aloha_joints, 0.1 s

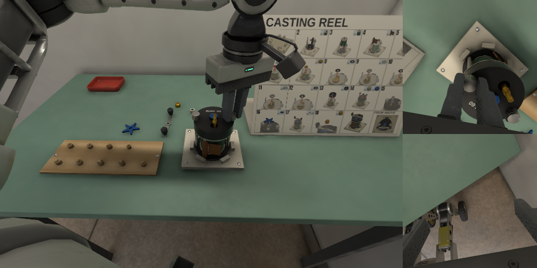R joints 130 64 -103 95 -71 111 -148, 400 -357 1075, 0 0 -100, 0 -100 0, 110. L joints 114 28 -99 102 111 -88 120, 408 75 976, 0 0 -100, -74 67 0, 16. Torso joints 329. Base. Head 22 45. Camera 115 30 1204, 65 26 -71, 37 -93 0
[1.983, 0.484, -1.735, 1.775, 1.934, -1.531, 2.090, 0.15, 2.262, 1.125, -1.793, 1.655, -1.234, 1.946, -2.580, 1.00, 0.329, 0.000, 0.000, 0.000, 0.379, 0.790]

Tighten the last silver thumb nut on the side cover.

[1.945, 0.488, -1.686, 1.771, 1.907, -1.569, 1.594, 0.00, 2.264, 1.123, -1.792, 1.654, -1.233, 1.948, -2.579, 1.00, 0.328, 0.000, 0.000, 0.000, 0.379, 0.790]
